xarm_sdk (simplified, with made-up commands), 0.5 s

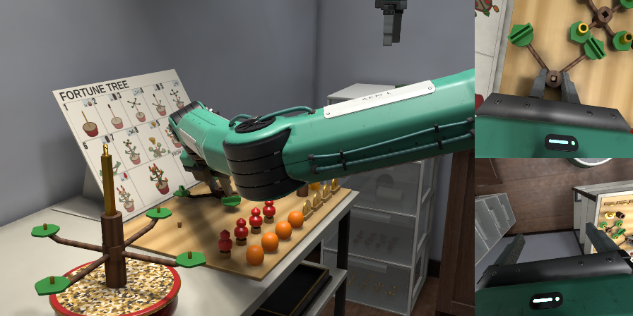R 410 -408 342, 0 0 -100, 0 100 0, 110. L 701 -14 27, -3 -54 -84, -100 7 -1, 27. Base. Camera 184 998 431, 41 -87 -28, -91 -42 -1
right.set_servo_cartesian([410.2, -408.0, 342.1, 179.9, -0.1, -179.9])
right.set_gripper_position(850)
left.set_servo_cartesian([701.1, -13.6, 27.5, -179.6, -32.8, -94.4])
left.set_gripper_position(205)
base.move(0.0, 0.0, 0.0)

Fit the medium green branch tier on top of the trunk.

right.set_servo_cartesian([410.3, -407.9, 342.1, 180.0, -0.1, -179.9])
left.set_servo_cartesian([696.5, 2.0, 68.3, -179.6, -32.7, -91.3])
left.set_gripper_position(3)
